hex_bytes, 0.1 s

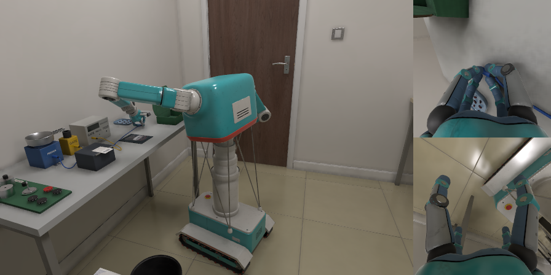R 90 788 1713, 0 100 0, -57 0 -82, 126, tips 0 -73 123, 72 0 123, 0 72 123, -72 0 123. L -429 498 1571, 13 74 66, 58 48 -66, 10, tips 0 15 123, 6 0 124, 0 -8 124, -17 0 123. Base. Camera 1277, -2 36 93, 100 4 0

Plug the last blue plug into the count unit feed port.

800800800800800800000800800800800800800800800800800800800800800800800800800FFF80075975B7348006DB8008C46DE8CC80070D800800800
